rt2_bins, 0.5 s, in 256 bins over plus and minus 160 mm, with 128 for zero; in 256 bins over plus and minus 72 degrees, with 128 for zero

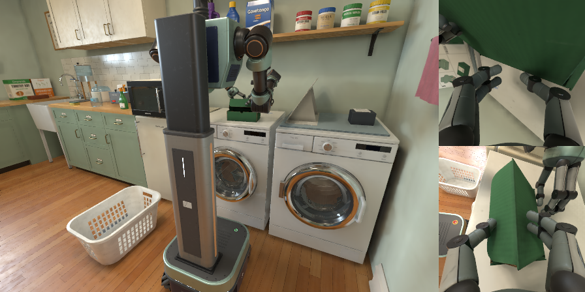R 578 -48 990, 14 72 -68, 96 8 27, 51, tips 0 -35 145, 12 32 146, -12 34 146. L 676 28 951, 15 -60 -78, -3 79 -61, 30, tips 0 22 144, 12 -25 146, -12 -25 147. Base. Camera -800 -469 1195, 85 40 -35, 42 -91 -3

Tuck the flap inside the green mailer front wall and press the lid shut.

0 131 128 121 130 104 127 172 128 129 128 128 127 128 128 127 128 128 128 128 128 128 128 161 128 130 129 128 128 128 128 128 128 128 128 128
